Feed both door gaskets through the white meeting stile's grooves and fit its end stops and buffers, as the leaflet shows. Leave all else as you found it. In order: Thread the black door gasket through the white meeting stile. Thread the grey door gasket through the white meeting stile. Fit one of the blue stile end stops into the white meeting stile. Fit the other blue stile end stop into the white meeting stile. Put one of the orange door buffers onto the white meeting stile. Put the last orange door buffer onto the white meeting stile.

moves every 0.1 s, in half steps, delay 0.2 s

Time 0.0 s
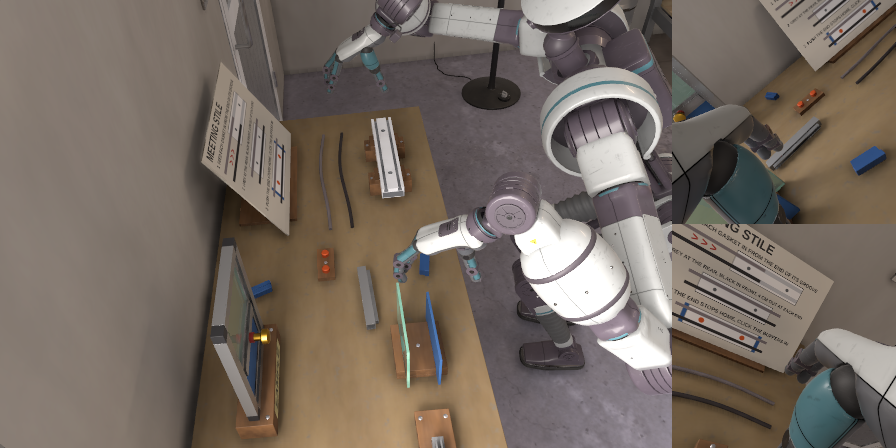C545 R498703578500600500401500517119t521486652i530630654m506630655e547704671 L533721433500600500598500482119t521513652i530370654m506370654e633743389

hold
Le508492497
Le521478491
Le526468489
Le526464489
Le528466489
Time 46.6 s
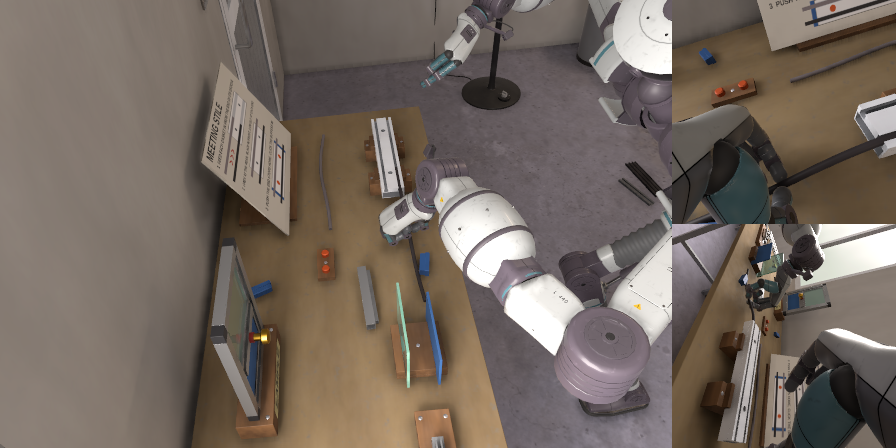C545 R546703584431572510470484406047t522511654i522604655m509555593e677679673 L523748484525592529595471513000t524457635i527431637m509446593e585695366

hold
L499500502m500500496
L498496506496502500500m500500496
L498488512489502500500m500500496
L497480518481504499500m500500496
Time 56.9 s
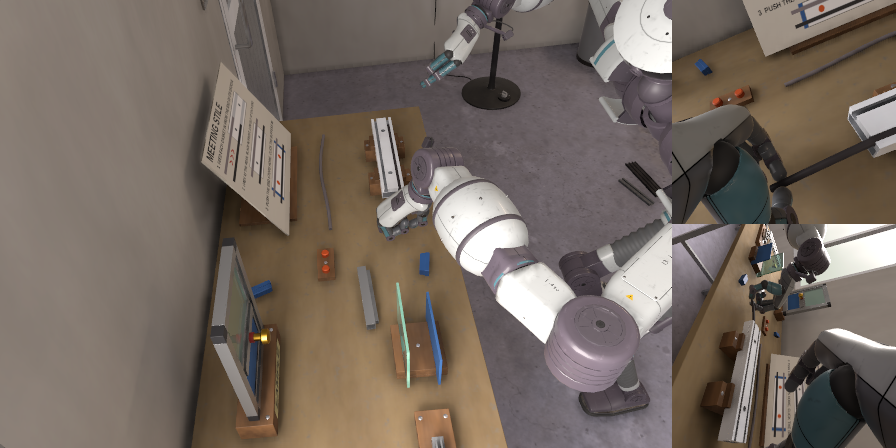C545 R546703584431572510470484406047t522511654i522604655m509555593e677679673 L522745485526594522595471510000t524458633i527429636m509445593e581693370

Lt500497498i500504498m500500499
Lt500494497i501506496m500500497
Lt501492496i502508495m500501496
Lm500500496
L500494506494500500500m500500496
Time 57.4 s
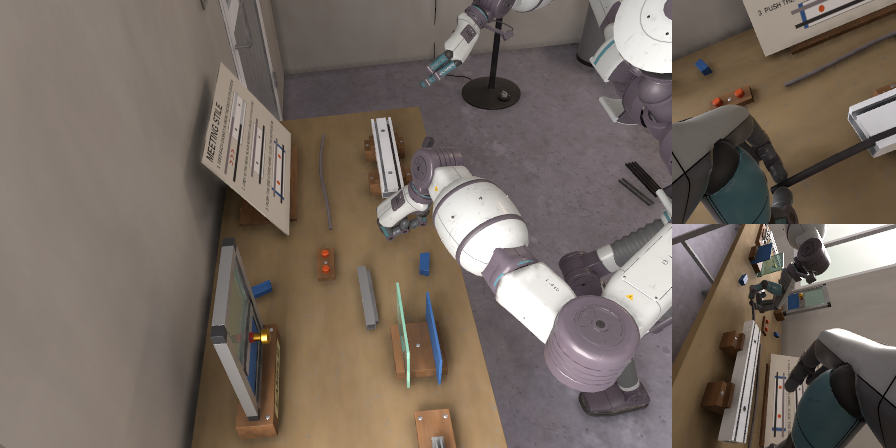C545 R546703584431572510470484406047t522511654i522604655m509555593e677679673 L522745484526594522595471510000t525458634i527431637m509445592e581693370

L499488515487500499500m500500496
L497482525481500499500m500500496
L497480531477502500500m500500496
L498480538477502500500m500500496
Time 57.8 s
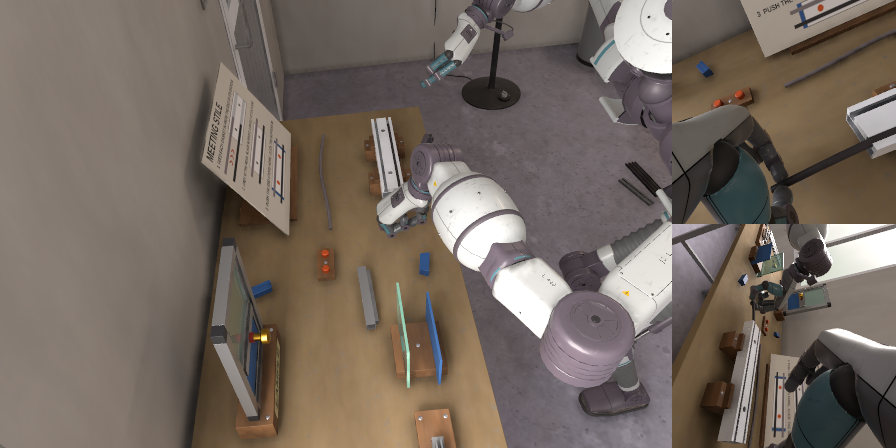C545 R546703584431572510470485406047t522511654i522604655m509555593e677679673 L522744485527595518595471511000t525457634i528432636m509446586e579691372

L498484544481502499500m500500496e457466567
L498488551489500500500m500500497e464476561
L498492555496500500500m500499498e470484557
L498494549m500499498
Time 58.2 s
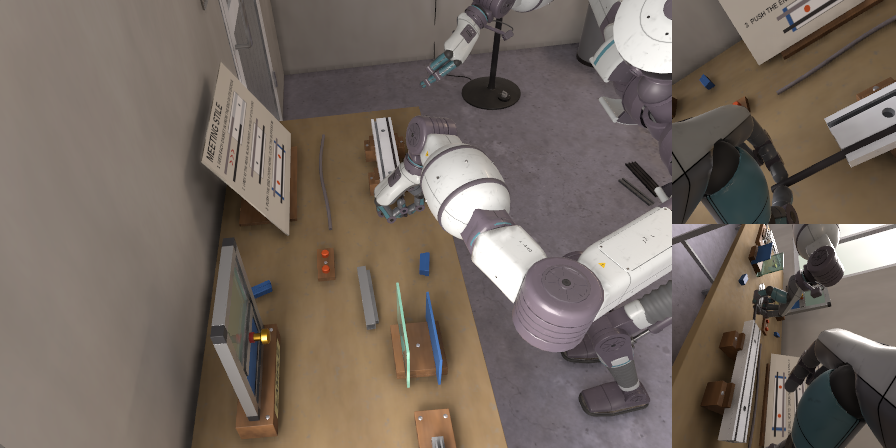C545 R546704584431572511469485406047t522511654i522604655m509555593e677679673 L522740492528596503595472514000t525457634i528432636m509445581e570684385

L499500536
L500500522
hold
hold
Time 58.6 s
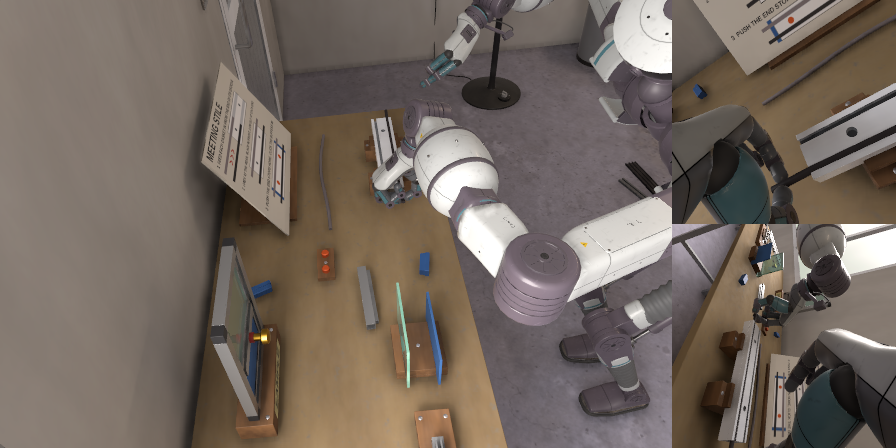C545 R546703584431572510470485406047t522511654i522604655m509555593e677679673 L521739502528596501595473515000t525457634i528432636m509444579e565682395

hold
hold
hold
hold
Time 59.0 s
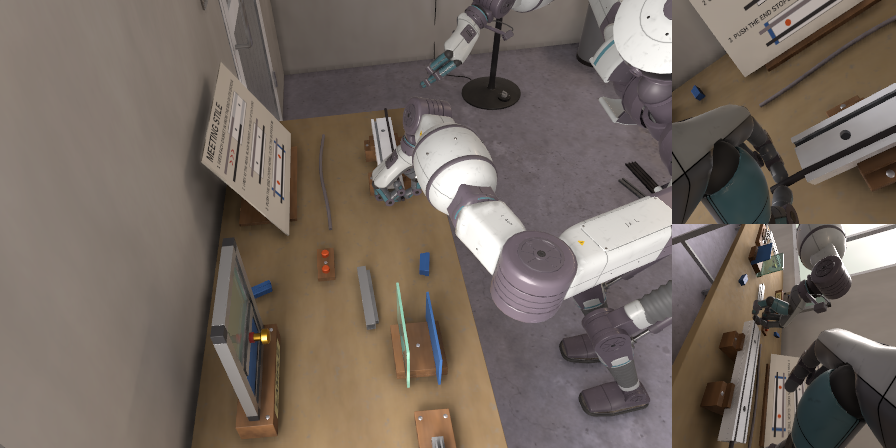C545 R546703584431572510470484406047t522511654i522604655m509555593e677679673 L521739503527596501595473515000t525457634i528432636m509444578e565682396

hold
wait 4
L500500496
L499500491
hold
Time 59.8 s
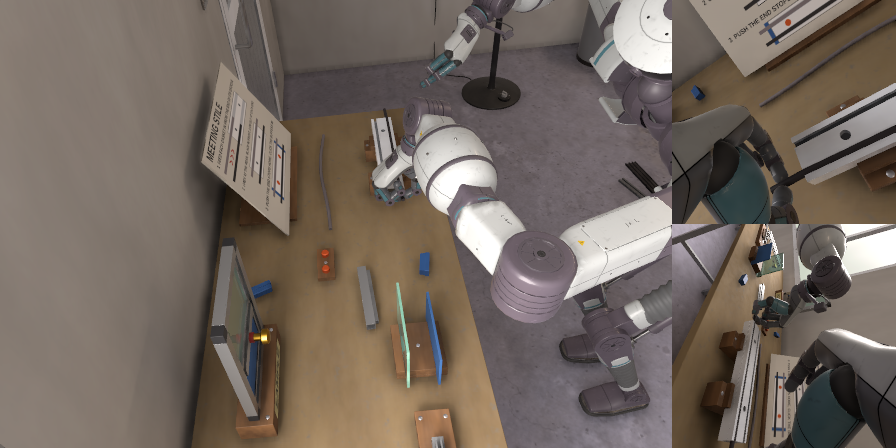C545 R546703584431572510470484406047t522511654i522604655m509555593e677679673 L521739503527596501595473515000t525457634i528432636m509444578e565682396

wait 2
L500500500t500493497
L500498500t500496498i500503498m500500503
Lt499503499i499494499m500501507
L500496500t499507500i498488499m500501513
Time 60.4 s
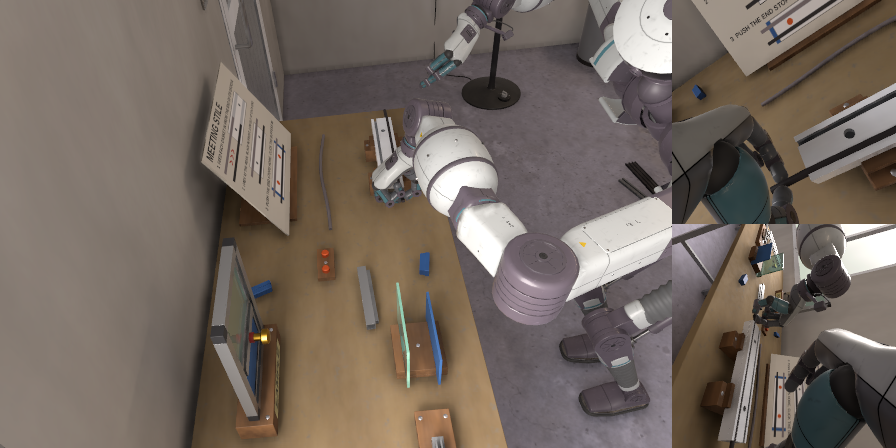C545 R546703584431572510470484406047t522511654i522604655m509555593e677679673 L521739502527596501595473515000t525457634i528432636m509444578e565682395

Lt500507500i499488499
L498494499t500505500i499493500m499500507
L494482500
L489464500m500500501
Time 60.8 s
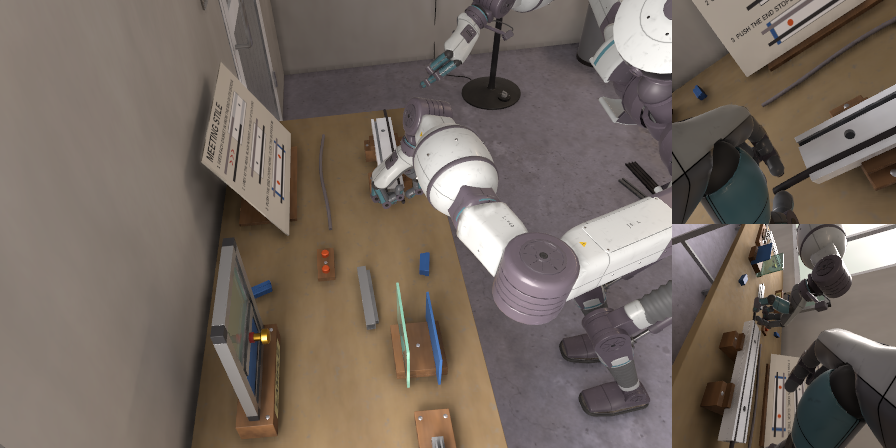C545 R546703584431572510470484406047t522511654i522604655m509555593e677679673 L521738502527596501595473515011t524464633i526420635m509446591e565682395

L484448507500502506500
L483442515499502513500e499460515
Re498504499 L487452523500504522500
L490468532499508530500
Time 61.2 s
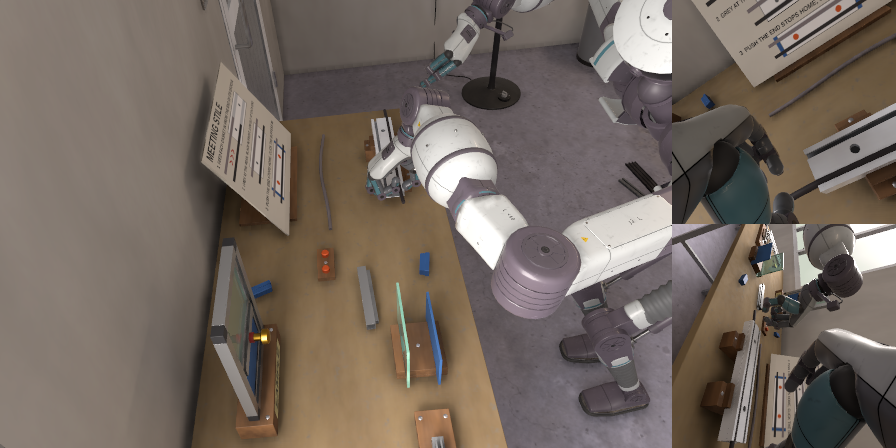C545 R546703584431572510470485406047t522511654i522604655m509555593e677679673 L518730503524597501596476514012t524465633i526419635m509446593e565679395

L481486550499508532500e488484532
L461486568500506528500e480484552
L446498580501504515500e472496573
L435510586e468504588
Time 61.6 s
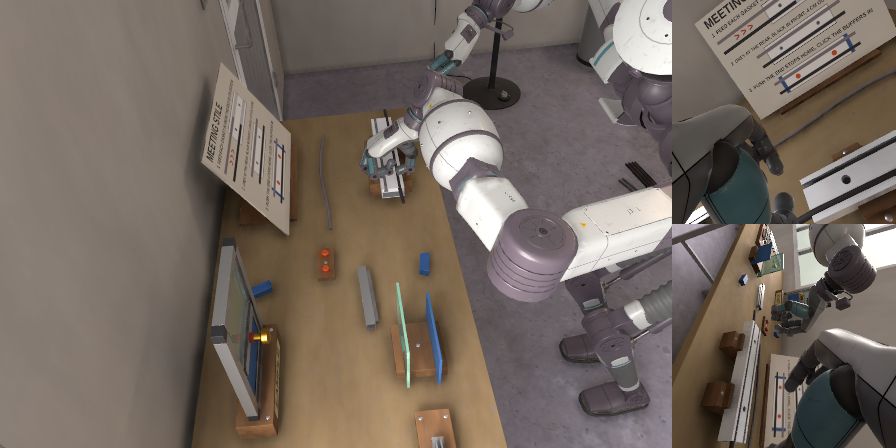C545 R546703584431572511470485406047t522511654i522604655m509555593e677679673 L513724511505600500599495510012t524465633i526419635m509446593e564674400

L428510588501500503500e470506594
L428510588e474508595
L430508587e478510596
L430510587e482508602
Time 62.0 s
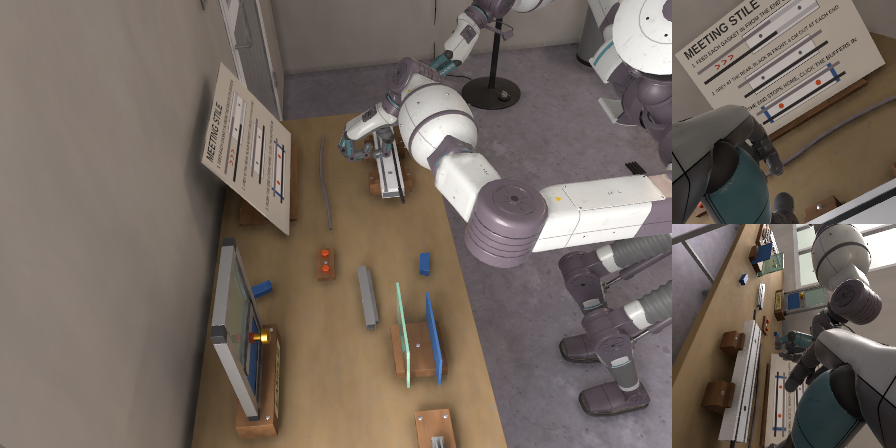C545 R546704584431572511469485406047t522511654i522604655m509555593e677679673 L499725529501600499600499509012t524465633i526419635m509446593e557673418

L428510586
L428508588
L430514587
L431516585e502512612
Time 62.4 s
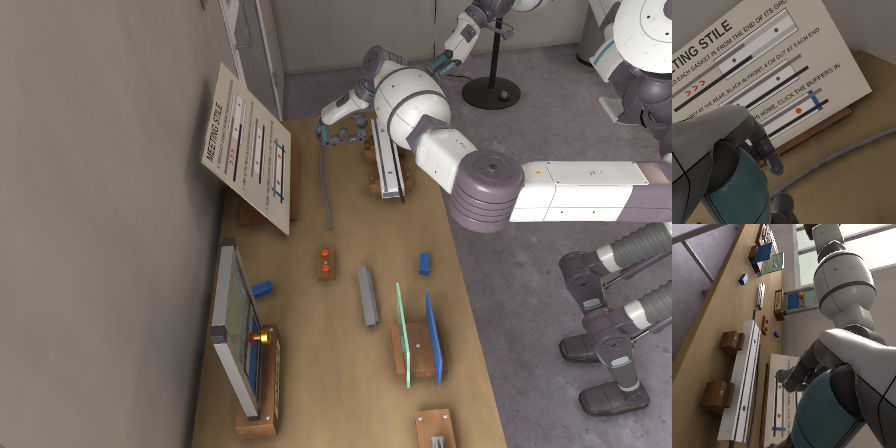C545 R546703584431572511469485406047t522511654i522604655m509555593e677679673 L484726547501600499600499509012t524465633i526419635m509446593e553674439

L440538573
L452564559
L473586532
L489596511e498552512
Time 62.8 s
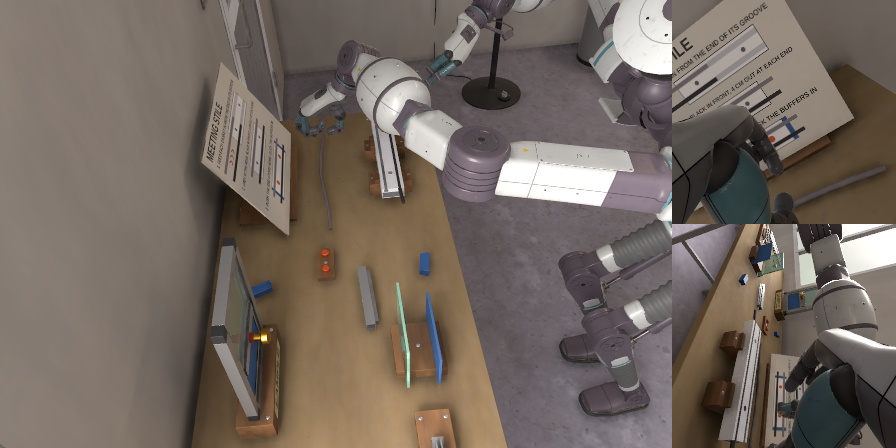C545 R546704584431572511469485406047t522511654i522604655m509555593e677679673 L470732564501600499600499508012t524465633i526419635m509446593e553678463

L499584497e497538497
L501562498
L500542500
L500534500
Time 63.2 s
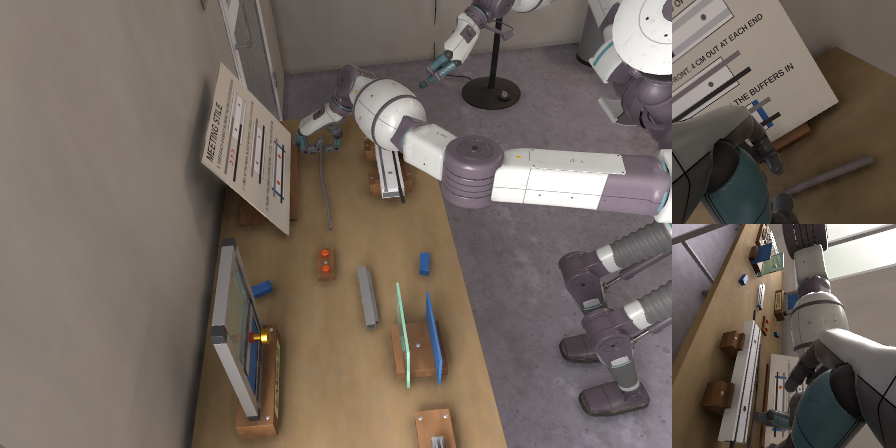C545 R546703584431572510470485406047t522511654i522604655m509555593e677679673 L468749567500600500600500509012t524465633i526419635m509446593e554688469

L500518500
hold
hold
hold
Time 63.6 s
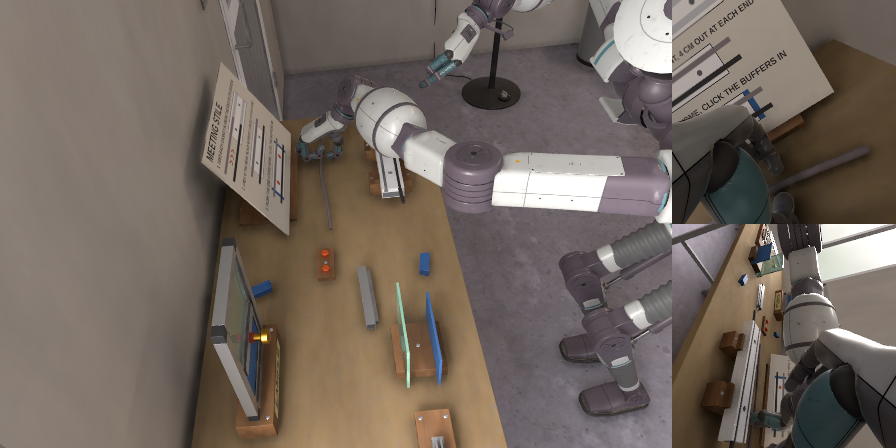C545 R546703584431572510470484406047t522511654i522604655m509555593e677679673 L468754567499600500600501508012t524465633i526419634m509446593e554692469

Lt500497500i500502501
Lt500495500i500504501
hold
Li500504501
Li500504501
Lt500499500i500504501
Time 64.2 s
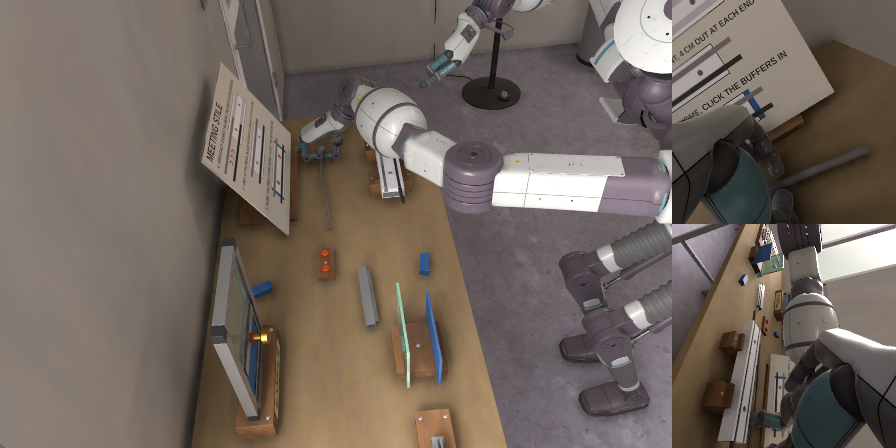C545 R546703584431572510470484406047t522511654i522604655m509555593e677679673 L468754567499600500600501509006t524461633i526422635m509446593e554692469

Lt500498500i500504501
Lt500497500i500504501
Lt500496500i500504501
Lt500496500i500504501
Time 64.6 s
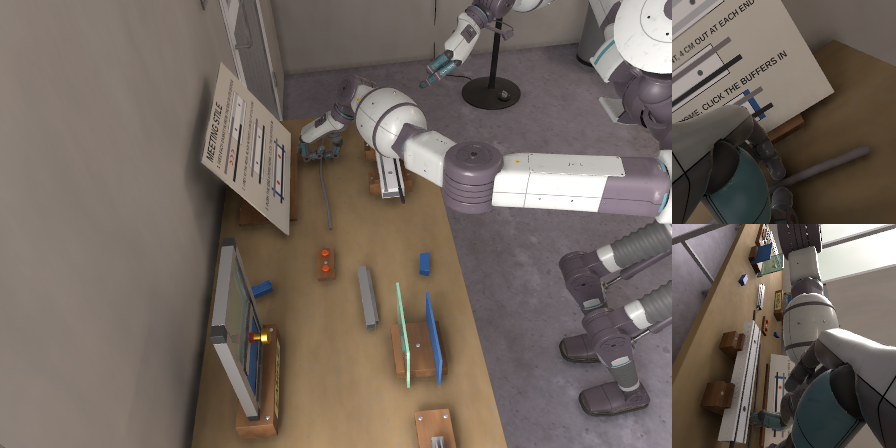C545 R546703584431572510470484406047t522511654i522604655m509555593e677679673 L468754567499600500600501509002t524459633i527427635m509446593e554692469

Lt500496500i500504501
Lt500496500i501504501
Lt500500499i500501500
Lt501495497i501505497m500500498
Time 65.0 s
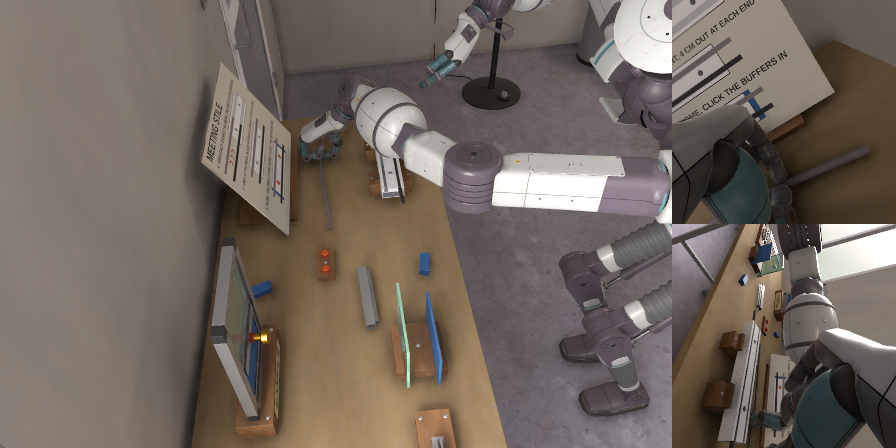C545 R546703584431572510470484406047t522511654i522604655m509555593e677679673 L468754567499600500600501509000t524456634i527431635m509446593e554692469

Lt501490495i501509495m500501496
Lt501487494i502511494
Li502511495m500500496
Lt501489495m500500496
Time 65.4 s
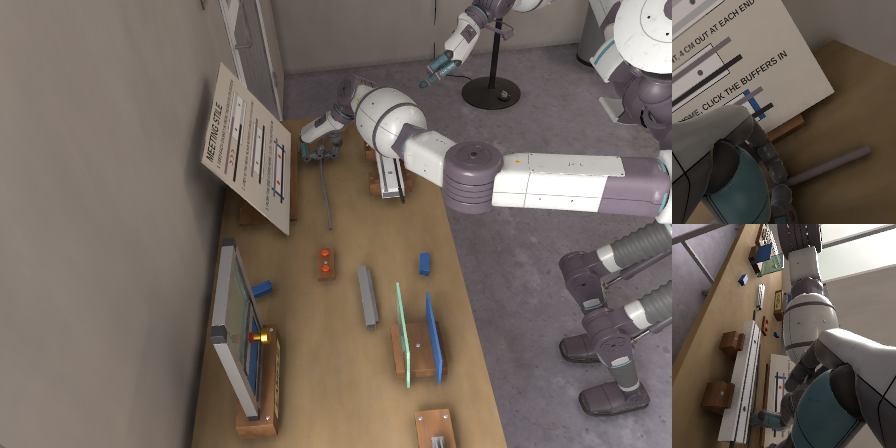C545 R546703584431572510470484406047t522511654i522604655m509555593e677679673 L468754567499600500600501509000t525455633i527431635m509446591e554692469

Lm500500496
Lm500500496
Lm500500496
L500498500m500500496
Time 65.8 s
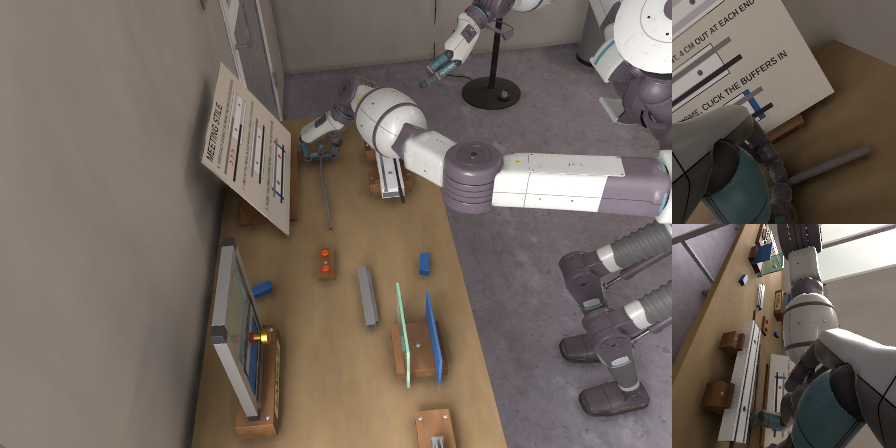C545 R546703584431572510470484406047t522511654i522604655m509555593e677679673 L468754567499600500600501509000t525454633i527432635m509446586e554692469

L501482498m500500497
L504464495m500499497
L506456490t501489494
L509452487m500498499e496472481
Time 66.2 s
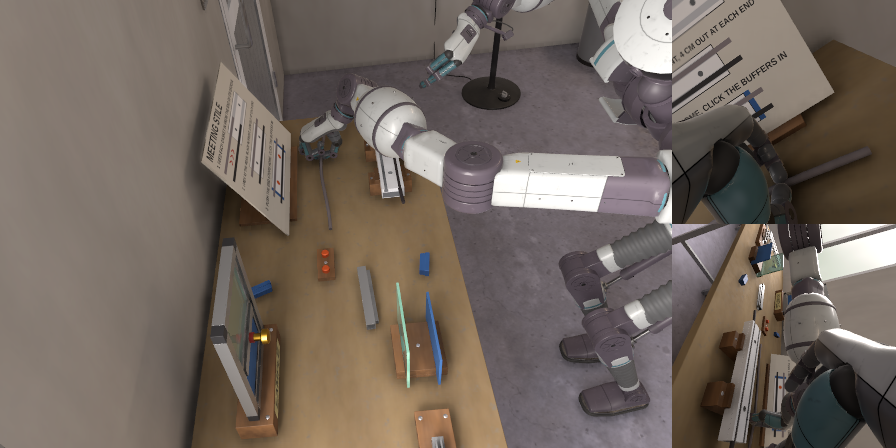C545 R546704584431572510470484406047t522511654i522604655m509555593e677679673 L468753567500600500600500508000t525454633i527432635m509446581e553691469

L511446483e497462480
L514432475
L517416468
L523404462e499448457
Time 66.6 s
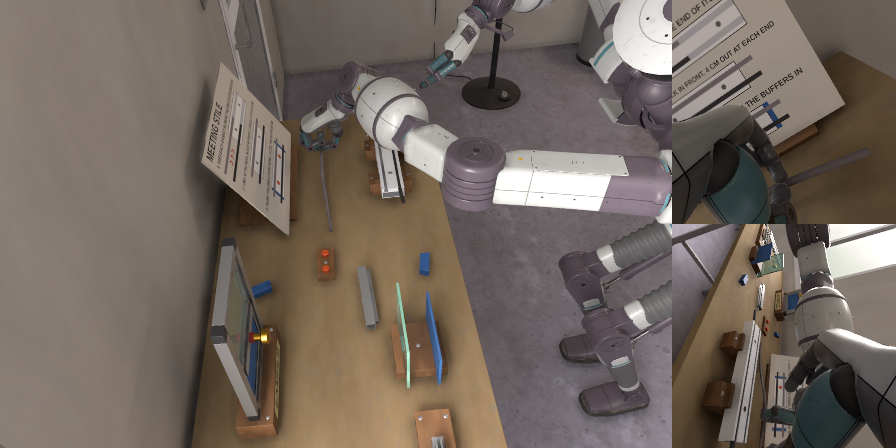C545 R546704584431572510470484406047t522511654i522604655m509555593e677679673 L470743564499600500600501509000t525454633i527432635m509444579e553685464

L524394460e502442456
Re498502499 L525390458499500497500e504438456
L525390458e509442459
Re500494500 L525384456e513438460
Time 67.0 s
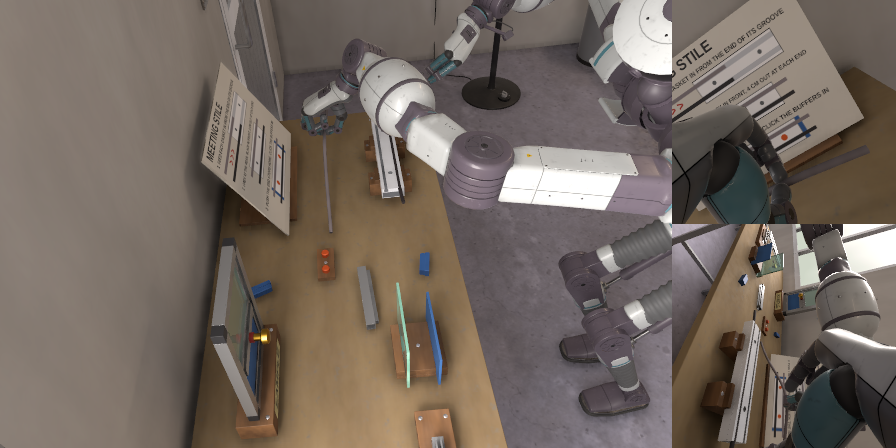C545 R546704584431572510470484406047t522511654i522604655m509555593e677680673 L474723556499600500600501509000t525454633i527432635m509444579e553675455

L528392455e515440461
L534404445500498496500
L543420428500494494500
L551448412500490489500
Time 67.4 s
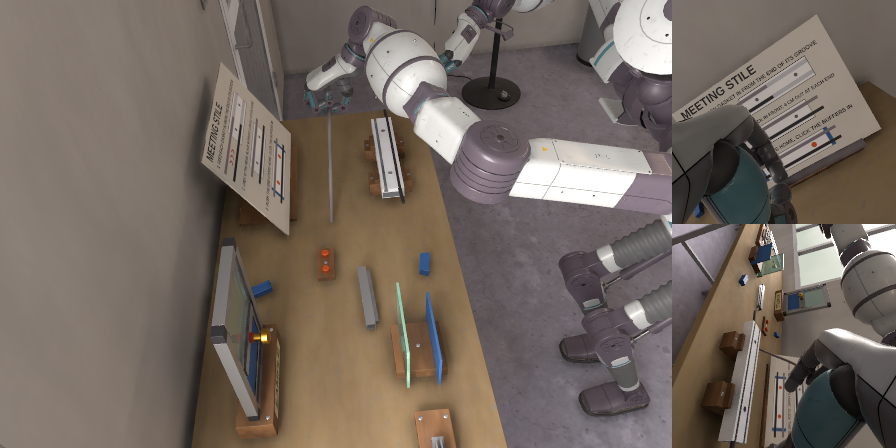C545 R546704584431572510470484406047t522511654i522604655m509555593e677680673 L480700547499600500600501509000t525454633i527432635m509444579e556662446

L558476400501488487500e514486413
L559496396499486485500e517496406
L560504394500484483500e521500407
L561508397500484483500e523510408
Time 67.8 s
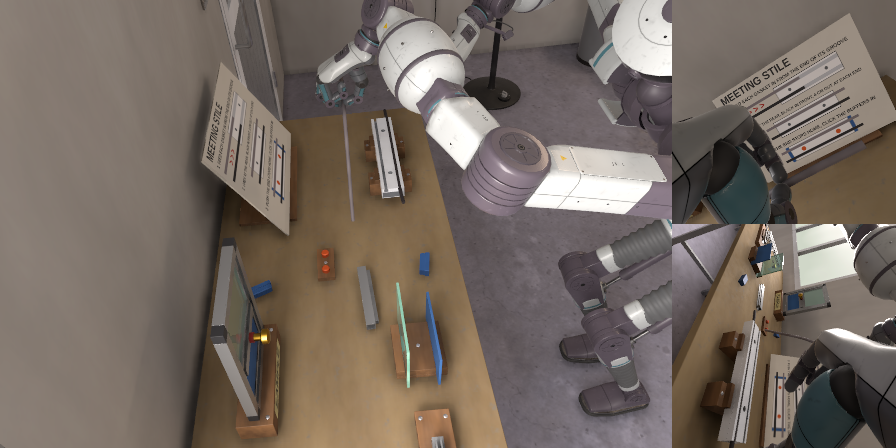C545 R546703584431572510470484406047t522511654i522604655m509555593e677679673 L491688530504600501599496515000t525454633i527432635m509444579e559657429

L559504396500486483500e526510409
L560502394500486483500e540484408
L562506393500486483500e548474409
L562504393500484483500e548490409
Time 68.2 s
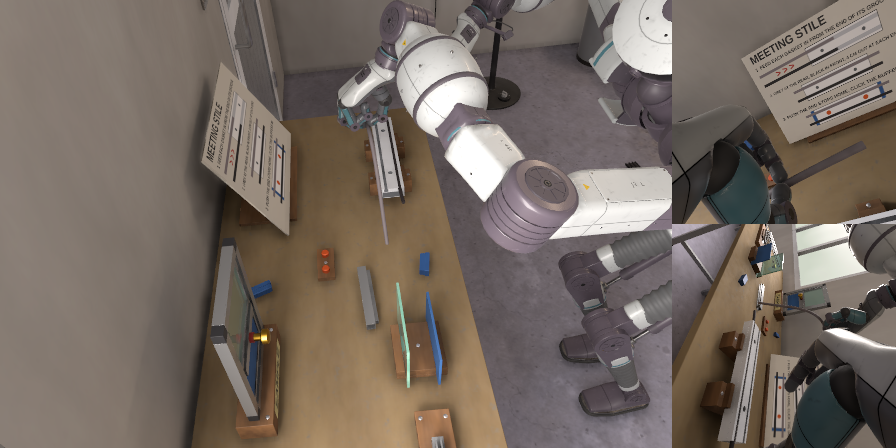C545 R546703584431572510470484406047t522511654i522604655m509555593e677679673 L504688508514599504596486525000t525454633i527432635m509444579e564658409

L558508394500484483500e551494412
L552516393501488485500e563486409
L546524391e566500406
L535548409e552524419
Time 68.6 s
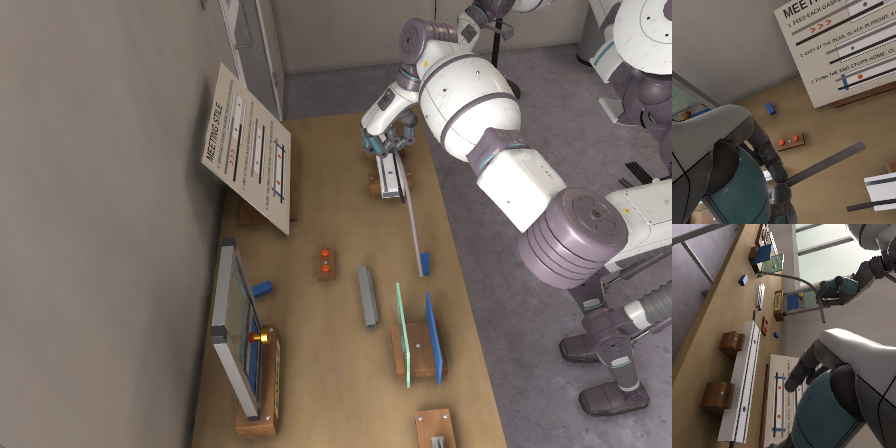C545 R546703584431572510470484406047t522511654i522604655m509555593e677679673 L518689486523597507590476535000t525454633i527432635m509444579e575655389

L519578445e526542448
L499600491e499546480
L482606530e473542515
L478596545e467534526
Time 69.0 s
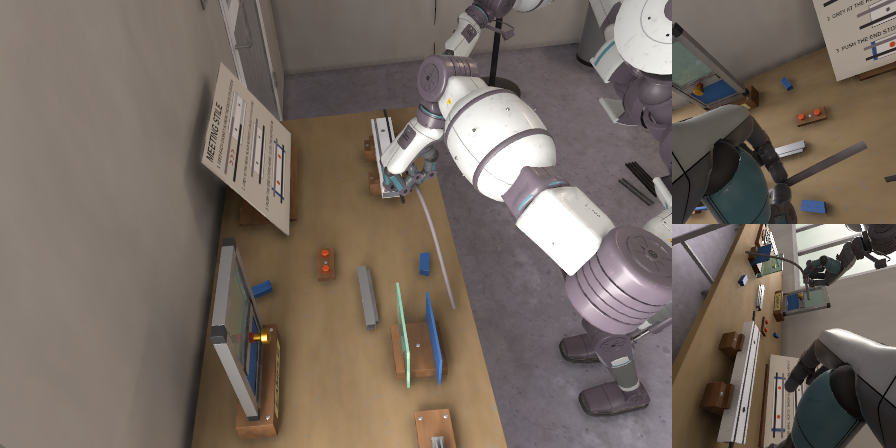C545 R546703583431572510470484406047t522511654i522604655m509555593e677679673 L526699468526596508589473537000t524454633i527432635m509444579e586659372

L480580540500502500500
L480568529504506501500
L479562520506510502500
L476560517507512503500
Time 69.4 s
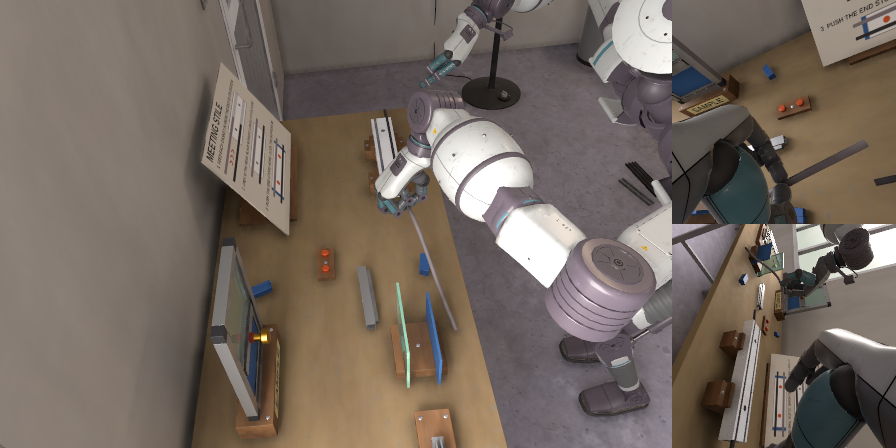C545 R546704584431572510470484406047t522511654i522604655m509555593e677679673 L522719475527596507589472537000t525454633i527432635m509444579e580667376

L475560516509514504500e494558493
L476554512510514502500e496554494
L480546507508512501500e501534492
L487528506506508502500e503518493
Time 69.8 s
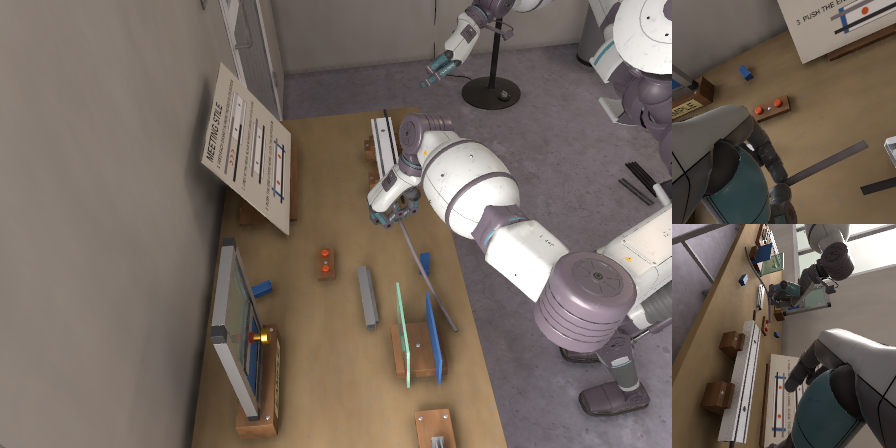C545 R546703584431572510470485406047t522511654i522604655m509555593e677679673 L517732479527596509592472528000t525454633i527432635m509444579e577676377

L495512502
hold
hold
L506506500
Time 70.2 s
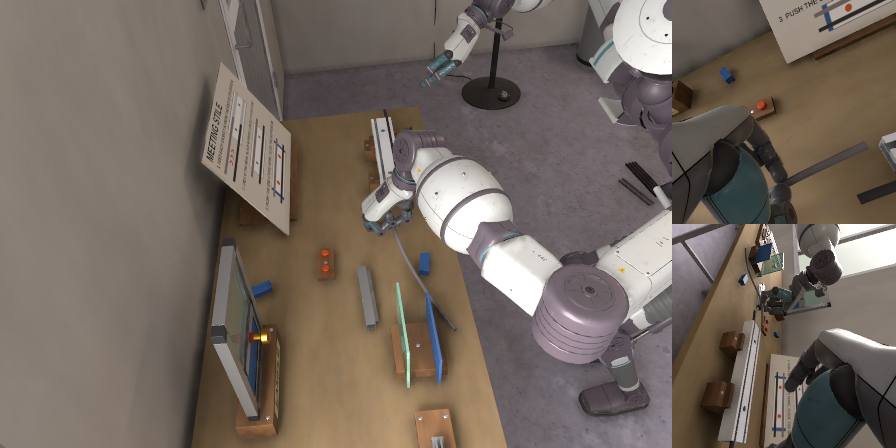C545 R546703584431572510470485406047t522511654i522604655m509555593e677679673 L514739480527596512594471521000t525454633i527432635m509444579e577681376

L510512502
L509512505
L505508508
hold
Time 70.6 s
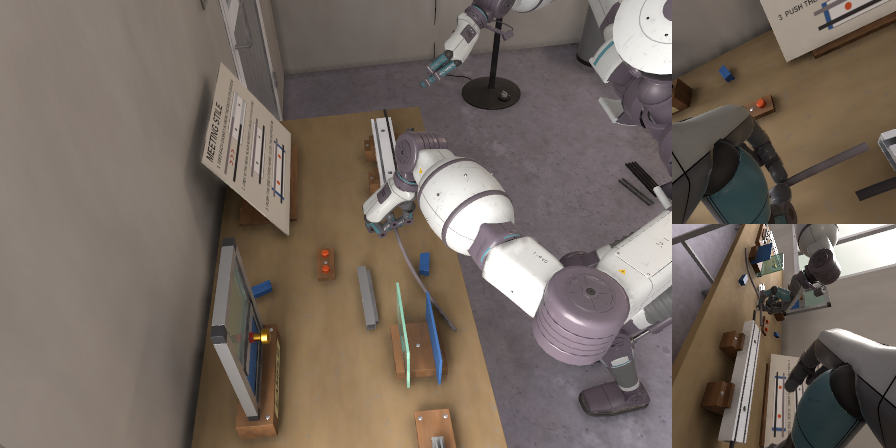C545 R546703584431572510470484406047t522511654i522604655m509555593e677679673 L515740481527596512594471521000t525454633i527432635m509444579e577682376

hold
L500500500
hold
L499500502
L500498506
L499498513
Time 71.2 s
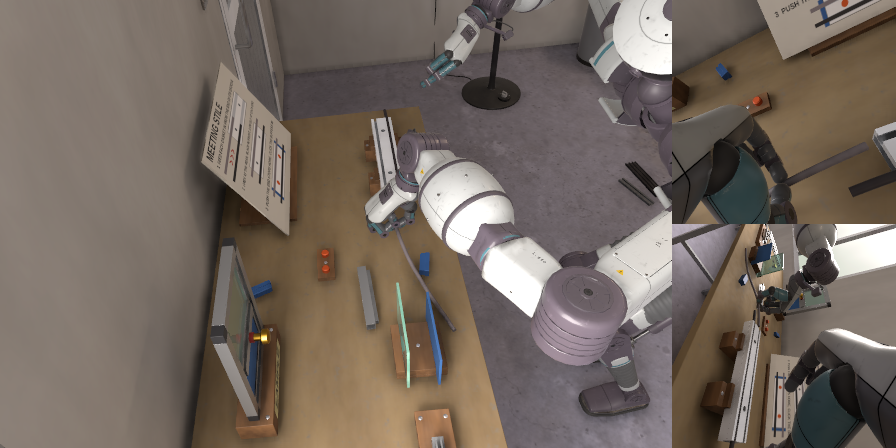C545 R546703584431572510470484406047t522511654i522604655m509555593e677679673 L516741482527596512594471521000t525454633i527432635m509444579e576683376

L499498515
L500500517
L500500517
L501500515
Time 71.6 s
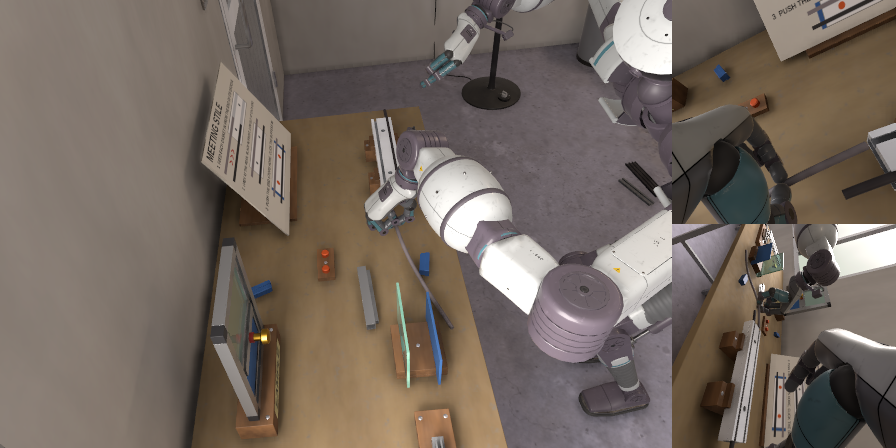C545 R546703584431572510470485406047t522511654i522604655m509555593e677679673 L516741484527596512594471521000t525454633i527432635m509444579e575683378

L499500515
L499500515
L500500511
hold
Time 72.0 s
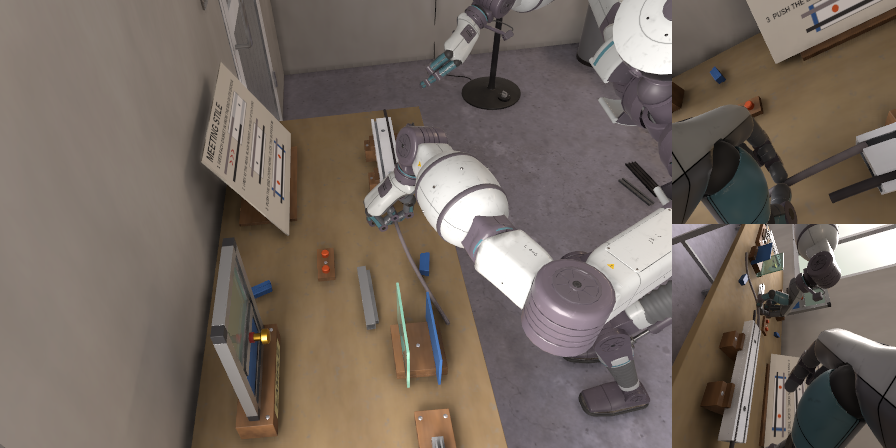C545 R546703584431572510470485406047t522511654i522604655m509555593e677679673 L516741487527596512594471521000t525454633i527432635m509444579e573683380

hold
hold
L496496509497504497500t501490495i502509495
L491494522494508493500t501491496i502508496
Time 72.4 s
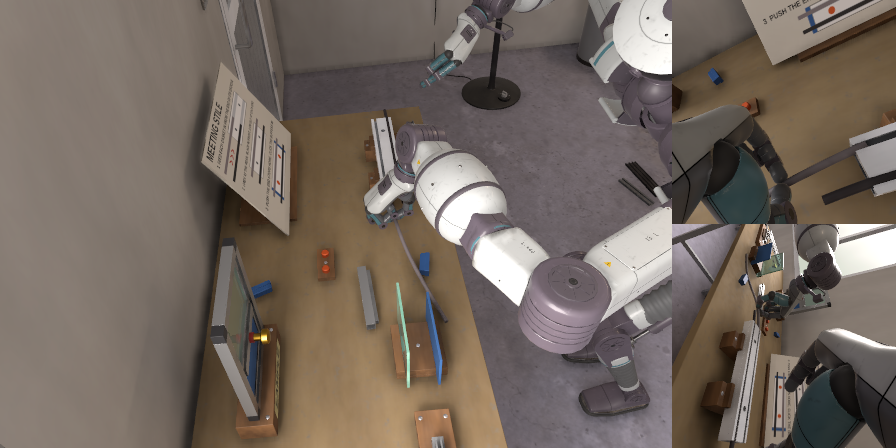C545 R546703584431572510470484406047t522511654i522604655m509555593e677679673 L516741488527596512594471521000t525454633i527432635m509444579e573683381

L488490536490512492500t501492496e472476549
L487492544488514491500i501507496
L490492550491508495500t500493496i500507496
L493498551i500507497
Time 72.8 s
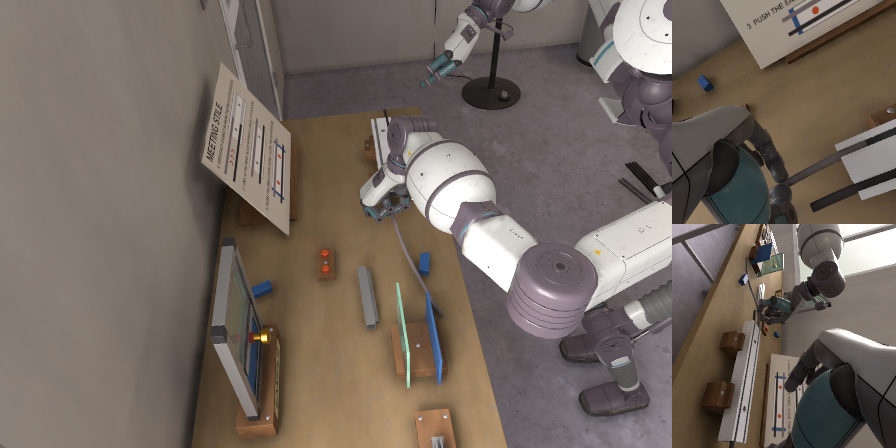C545 R546703584431572510470485406047t522511654i522604655m509555593e677679673 L514740493532595505593468516000t525454634i528432635m509444579e569681387

L495498545i501506497
L496500537
L500500523t500493497
hold
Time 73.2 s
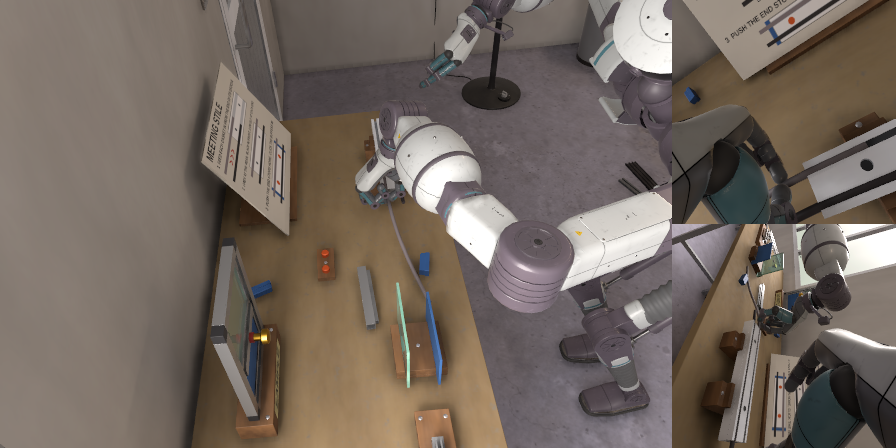C545 R546704584431572510470485406047t522511654i522604655m509555593e677679673 L513739503534594502593466515000t524455634i527432636m509444579e564679398

L500500500
hold
hold
hold
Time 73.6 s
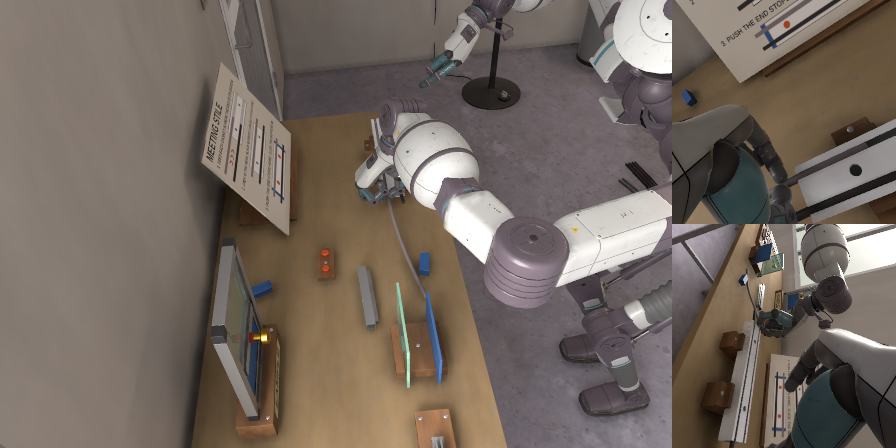C545 R546703584431572510470484406047t522511654i522604655m509555593e677679673 L512739505533594502593467515000t524455634i527432636m509444579e562679401

L501500498t500497497i500501498m500501503
Lt500504499i499494499m500500507
L500500494501502498500t500508500i499489500m500502510
L502502484503502499500t500509500i499489500m500501510
L503506471507500498500t500506500e517506462
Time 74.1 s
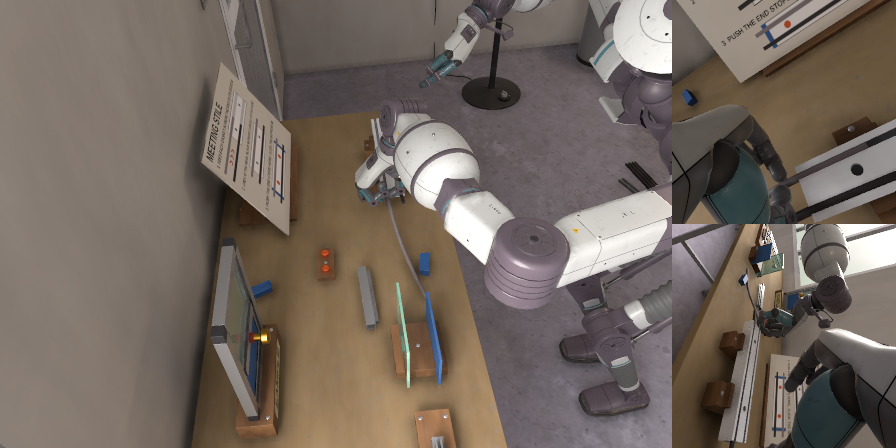C545 R546703584431572510470484406047t522511654i522604655m509555593e677679673 L513739505533594502593467515000t524457633i527428635m509445584e563679400

L505510455513500501500t500502500m500500504e527516442
L506514440516498502500e537524426
L507522438520494503500e548530414
L506524445523490507500e552536415
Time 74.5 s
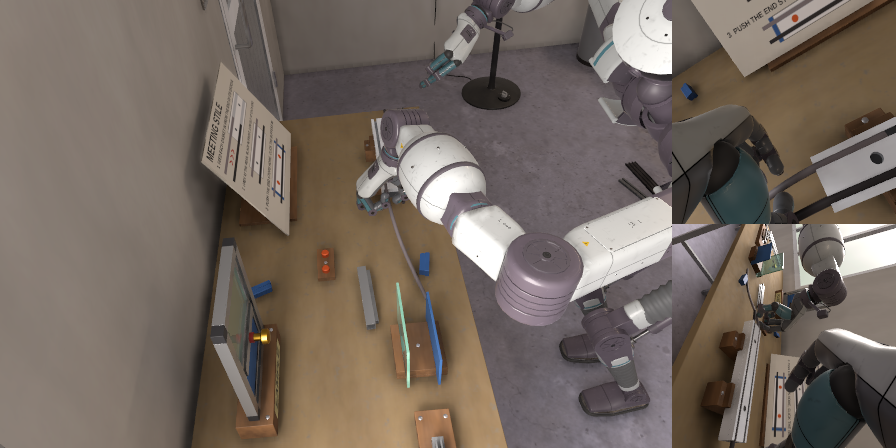C545 R546704584431572510470484406047t522511654i522604655m509555593e677679673 L513741498534594507593466512011t524464633i526419635m509446593e566681393

L508526452521488508500
L507524460519488507500
L503516471515492506500
L503512480509494504500
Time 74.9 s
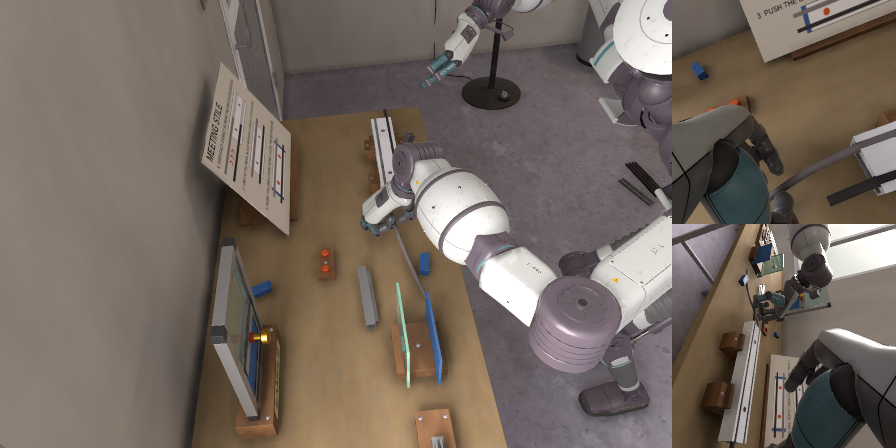C545 R546703584431572510470484406047t522511654i522604655m509555593e677679673 L515746487528593524594469514011t524464633i526419635m509446593e576688376

L502508488
L501502496502500501500
hold
hold
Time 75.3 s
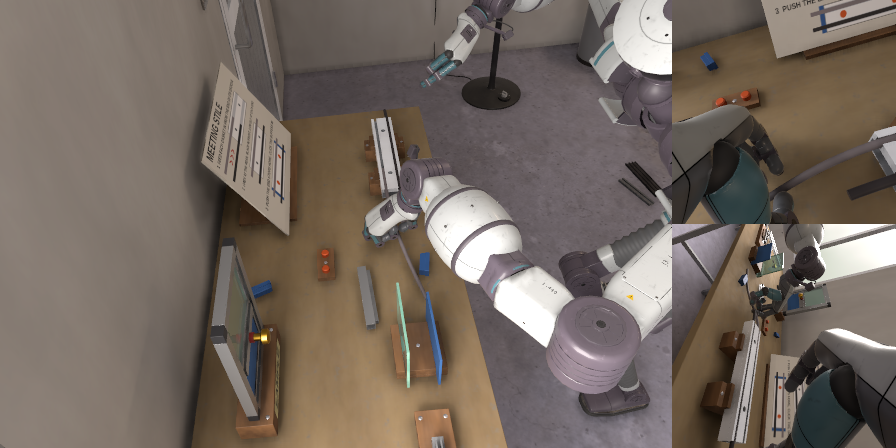C545 R546703584431572510470484406047t522511654i522604655m509555593e677679673 L515748484524592530594470516011t524464633i526419635m509446593e582692369

Lt500497500i500501500
Lt500494500i500504501
hold
Lt500497500i500505500
Lt500499500i501506500
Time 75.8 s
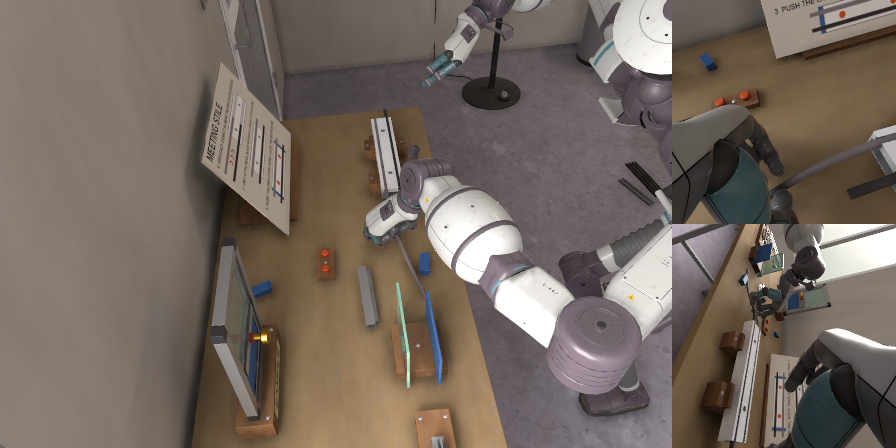C545 R546703584431572510470484406047t522511654i522604655m509555593e677679673 L515748484524592530594470515006t524460633i526421636m509446593e582692369

Lt500499500i501505500
Lt500498500i501505500
Lt500497500i501505500
Lt500496500i500505500
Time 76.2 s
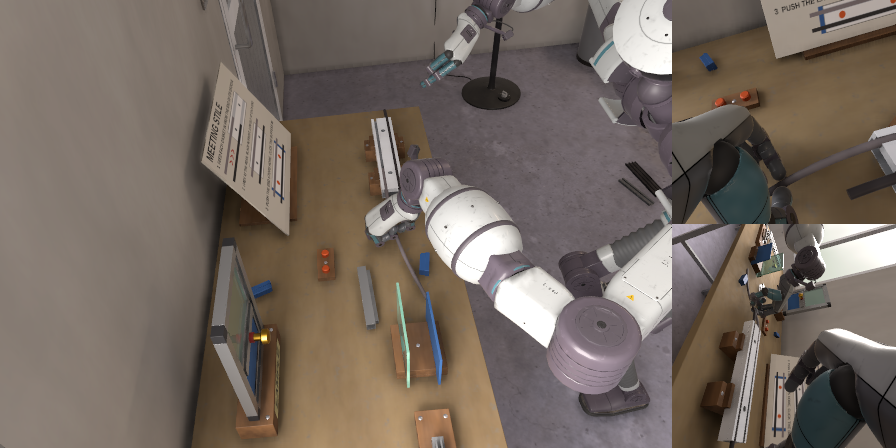C545 R546703584431572510470484406047t522511654i522604655m509555593e677679673 L515748484525592530594470515000t524458633i527428636m509446593e582692369

Lt500495500i501506500
Lt500495499i501506499
Lt500497498i501504498m500500499
Lt500494496i501506496m500500497
Lt500491495i501508495m500501496
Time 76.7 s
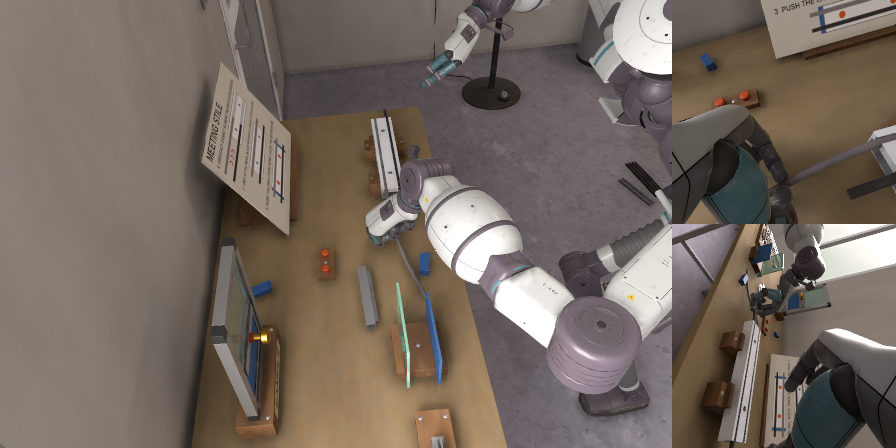C545 R546703584431572510470484406047t522511654i522604655m509555593e677679673 L515748484525592530594470515000t525456635i528431638m509446593e582692369

Lm500500496
L498496506494502498500m500500496
L496490511489504496500m500500496
L493482519482506495500m500500496
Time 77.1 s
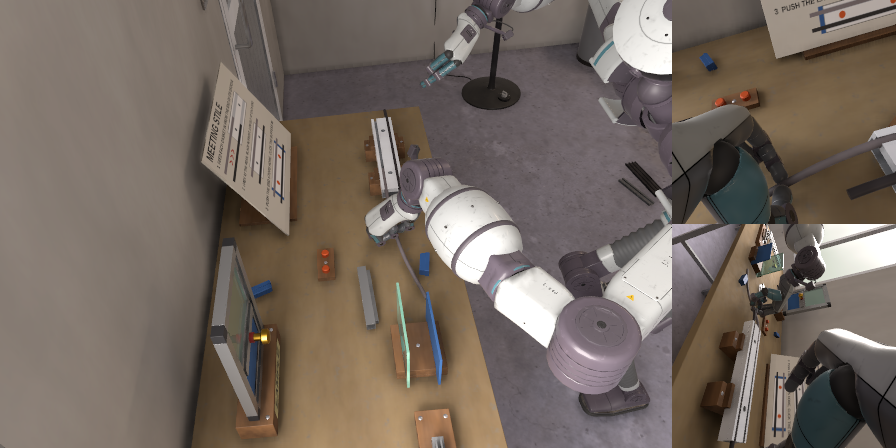C545 R546703584431572510470484406047t522511654i522604655m509555593e677679673 L515748484525592530594470515000t525456634i527432637m509446589e582692369

L494476521477508493500m500500496
L494476528473510492500m500500496e457454563
L492476531473510492500m500500496
L493480540479508494500
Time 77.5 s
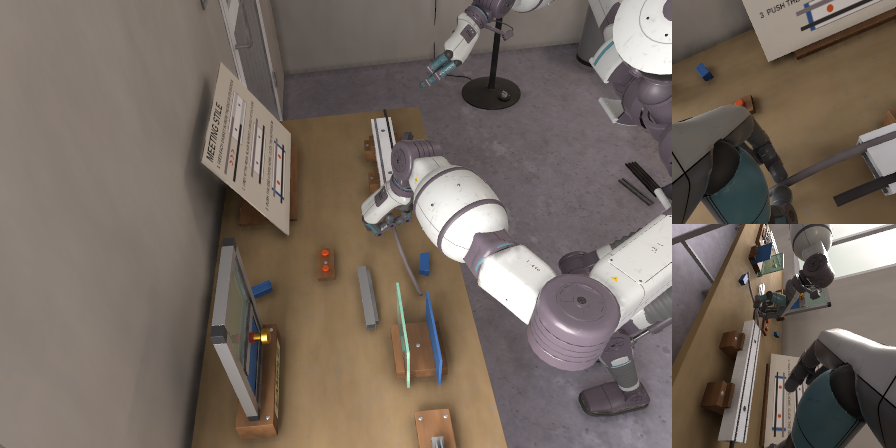C545 R546703584431572511470485406047t522511654i522604655m509555593e677679673 L514744487530594516594468515000t524456634i527432637m509446583e576688377

L495484545485506494500m500499498
L497488552
L497492557m500498498e476486551
L500498551m500499499
